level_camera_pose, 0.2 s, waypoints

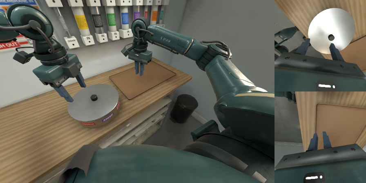R 12 280 439, -1 100 0, -81 -1 58, 18. L -230 240 248, 0 100 1, 19 -1 98, 67. Base. Head -26 44. Camera 1252, 0 70 72, 100 0 0
R503570360499600500419499558018 L443560312500600501519499598067 B500500500 E500500

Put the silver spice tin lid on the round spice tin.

L442559311500600500519500598071
